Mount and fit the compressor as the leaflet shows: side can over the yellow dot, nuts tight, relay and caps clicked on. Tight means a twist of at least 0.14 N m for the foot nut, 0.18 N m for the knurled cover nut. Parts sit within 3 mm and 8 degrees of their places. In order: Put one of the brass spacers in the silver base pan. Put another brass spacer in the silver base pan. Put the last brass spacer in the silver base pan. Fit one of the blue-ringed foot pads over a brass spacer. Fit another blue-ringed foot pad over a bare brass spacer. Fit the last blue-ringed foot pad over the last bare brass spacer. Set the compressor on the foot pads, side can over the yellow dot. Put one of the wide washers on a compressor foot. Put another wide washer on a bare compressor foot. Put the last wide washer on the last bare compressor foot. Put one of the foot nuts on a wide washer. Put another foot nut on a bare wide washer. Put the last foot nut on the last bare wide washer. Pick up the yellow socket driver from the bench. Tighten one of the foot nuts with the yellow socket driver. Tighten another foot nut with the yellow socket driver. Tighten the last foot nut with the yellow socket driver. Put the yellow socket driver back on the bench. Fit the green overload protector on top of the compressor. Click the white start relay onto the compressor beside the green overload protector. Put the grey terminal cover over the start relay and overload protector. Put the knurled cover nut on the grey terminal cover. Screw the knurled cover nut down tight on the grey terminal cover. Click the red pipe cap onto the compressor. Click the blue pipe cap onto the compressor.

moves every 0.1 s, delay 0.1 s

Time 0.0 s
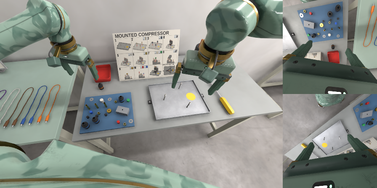C555 R537572309500600500403500524110e602512276 L433585335500600500403500523110e375544295 E514555

hold
B500498502
B500492506
B501484512
R502500499 L502499499 B502477518
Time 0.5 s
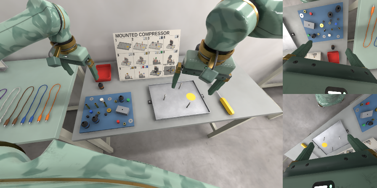C555 R537572309500600500403500524110e602512275 L433585335500600500403500523110e375544295 E514555

B503469524
B503462530
B504455536
B505449540
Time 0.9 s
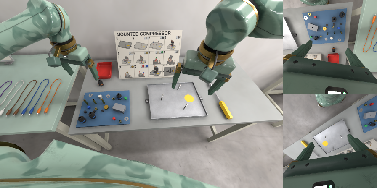C555 R537573309500600500403500524110e600512275 L433585335500600500403500523110e374544297 E514555

B505444543
B506440547
B506436550
B507434551
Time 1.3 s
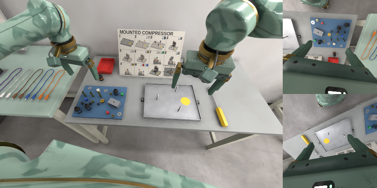C555 R537572309500600500403500524110e599512275 L433585336500600500403500523110e373544298 E514555

B507433552
B507432553
B507432553
B507434552
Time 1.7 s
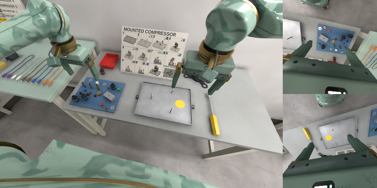C555 R537572309500600500403500524110e599512274 L433585335500600500403500523110e373544298 E514555

B506437549
B505440547
B505444544
B505449539
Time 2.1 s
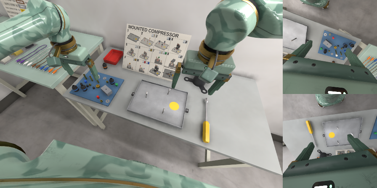C555 R537573309500600500403500524110e599512275 L433585336500600500403500523110e373544297 E514555

B504455535
B503462530
B502469524
B502477518
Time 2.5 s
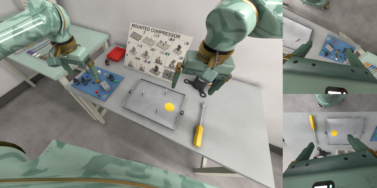C555 R537573309500600500403500524110e600512275 L433585336500600500403500523110e374544296 E514555

B501485512
B501493505
hold
hold
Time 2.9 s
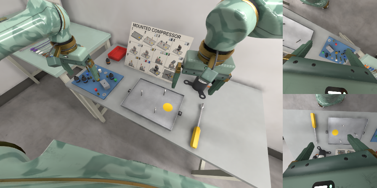C555 R537573309500600500403500524110e601512276 L433585336500600500403500523110e375544295 E514555

hold
hold
hold
hold
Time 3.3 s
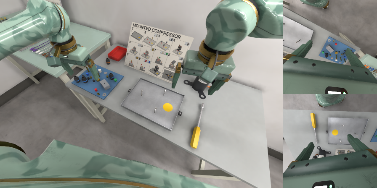C555 R537573309500600500403500524110e601512276 L433585336500600500403500523110e375544295 E514555

hold
R499500499
R496501498499500502500
R492502496498499505500
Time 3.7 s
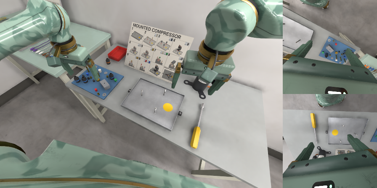C555 R537573309500600500403500524110e601512276 L433585336500600500403500523110e375544295 E514555

R487502494497498508500
R482502492496498511500
R477502489495498514500
R473501487494498517500
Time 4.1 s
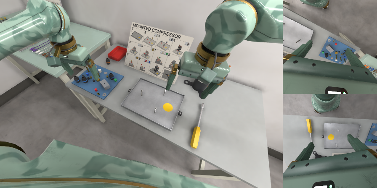C555 R530574306487599495403489521110e602516277 L433585336500600500403500523110e375544295 E514555

R470499486494499519500
R468495485493500522500
R466491484491500525500
R466485485491501528500
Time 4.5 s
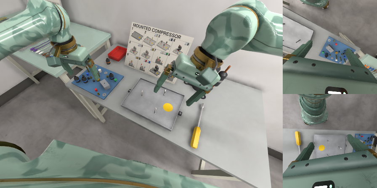C555 R518573300460590485410464522110e605526277 L433585336500600500403500523110e375544295 E514555

R469480487490503530500e508543491
R473474490489506531500e508546488
R478469494488508533500e507546484
R485464500488510534500e507546480
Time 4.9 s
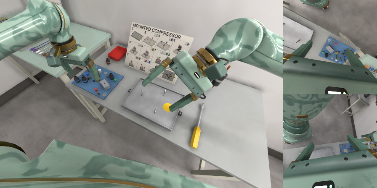C555 R505563295426563477433434534110e608543274 L433585335500600500403500523110e375544295 E514555

R494461506488513534500e507546475
R504460512487515534500
R515461518485517534500
R526465524484520533500
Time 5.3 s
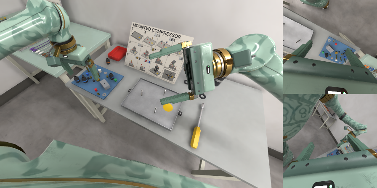C555 R504547298403517486478420556110e610561264 L433585335500600500403500523110e375544295 E514555

R537471528484522531500
R548478531483524530500
R557486533482526528500
R564495532482526526500
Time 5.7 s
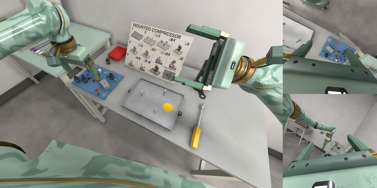C555 R521536310405474518531438572110e613576248 L433585335500600500403500523110e375544295 E514555

R570504529481527524500e499519449
R574513524480527521500e500512448
R577520519480527519500e500508450
R582525515481529517500e499505452
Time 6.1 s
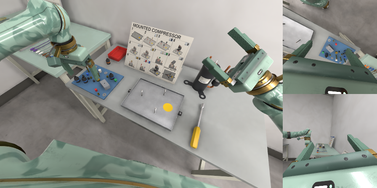C555 R551539322431458560572475565110e613584227 L433585336500600500403500523110e375544295 E514555

R590527512482532515500e497502454
R596529505482534512500
R595531495482534510500
R592532486482533509500
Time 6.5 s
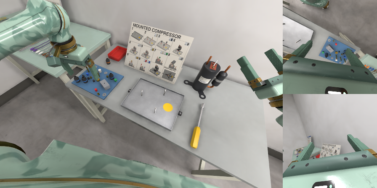C555 R588550326474469591596505529110e613584207 L433585336500600500403500523110e375544295 E514555

R586531478482531508500e495492464
R579530471483529506500
R569527465484526504500
R562523463485524503500e497486473
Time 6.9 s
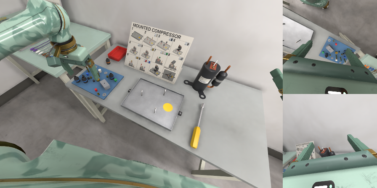C555 R623563316516493598597517485110e611579192 L433585336500600500403500523110e375544295 E514555

R554519463485522503500e497487477
R547516463486520503500
R539513465488517502500
R532510468490514501500
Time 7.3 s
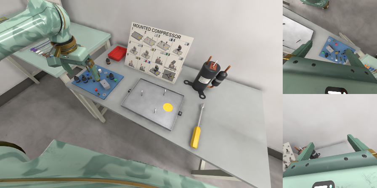C555 R642570303541511591589515458110e610573182 L433585336500600500403500523110e375544295 E514555

R526507472491512500500
R520504477492510500500
R514502482494507501500
R510502487496505500500
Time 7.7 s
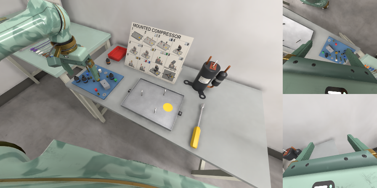C555 R654574291556524579580509440110e610569177 L433585336500600500403500523110e375544295 E514555

R506501493498503500500
hold
hold
hold
L496501508501507500500
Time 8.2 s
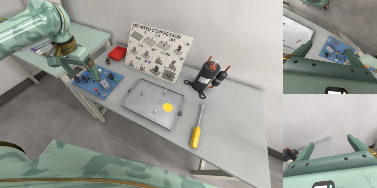C555 R656574288559526577578508438110e610567175 L433585336500600500403500523110e375544295 E514555

L493504516502514499460
L491510520502517499460
L491516520503518499460
R500500499 L492519520503519499460
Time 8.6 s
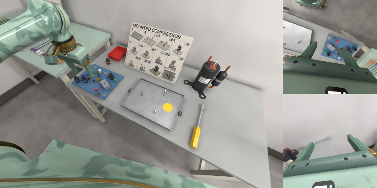C555 R656574288559526577578508438110e610567175 L431587341501600501408500538070e375546295 E514555

L493521520503519499470
L493520520502519500500
L492519520501520501500
L491517520501519502500
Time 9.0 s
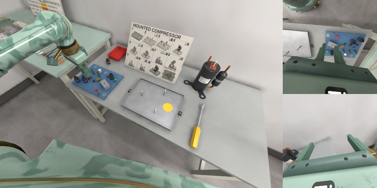C555 R656574288559526577578508438110e610567175 L427596349503600504422500562026e377552295 E514555

L491516519501519503500
L492514519500519504500
L491512519500518506500
L491510519500518508500
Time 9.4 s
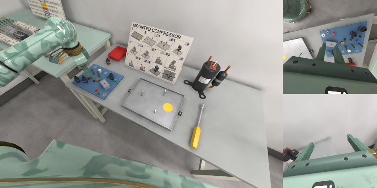C555 R656574288559526577578508438110e610567175 L424603357500600503442498581026e381557298 E514555

L490509518501518509500
L491507518501517510500
L491505518501516511500
L490504519502516511500
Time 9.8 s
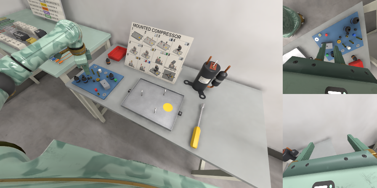C555 R656574288559526577578508438110e610567175 L420607365489599503465493594026e387560302 E514555

L490504519502516511500
L491505519502516511500
L491505520502517510500
L491506520502517509500
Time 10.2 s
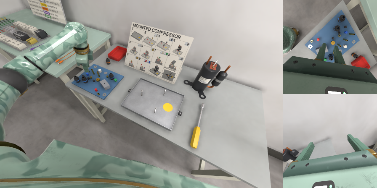C555 R656574288559526577578508438110e610567175 L416609373476597509489488599026e393562306 E514555

L491507521502517509500
L490508521502518509500
L491509521501518508500
L491510520500518508500
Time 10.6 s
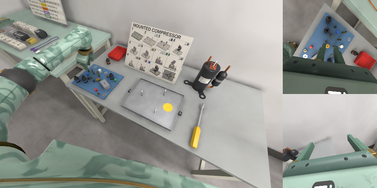C555 R656574288559526577578508438110e610567175 L412613381467593517516488598026e397564308 E514555

L492510520500518508500
L492511521500518508500
L492512521500518507500
L493513521500518507500
